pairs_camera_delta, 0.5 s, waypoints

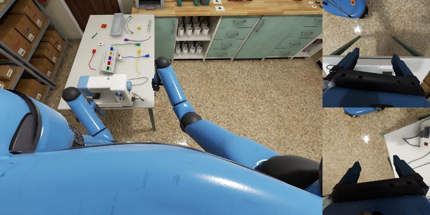R 5 -122 826, 0 41 91, -99 -13 6, 94. L -416 34 789, 0 41 91, -99 -13 6, 94. Camera 1709, 0 -41 -91

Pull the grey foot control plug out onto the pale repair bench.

R: position x=+0 y=+20 z=+42 | L: position x=+1 y=+20 z=+43
